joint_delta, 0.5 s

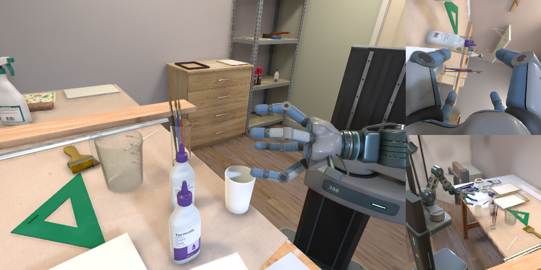R joints -83 89 22 142 76 -24 106, 395 -174 199, 36 -93 -10, -53 -29 80, 125, tips 0 -72 157, 72 0 157, 0 72 157, -72 0 157. Torso joints 567. Camera 853 8 441, -72 -54 -44, -61 79 2

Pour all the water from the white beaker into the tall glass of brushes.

R404570633405579518645501t500500501i500500500m500500500r500500500 T496
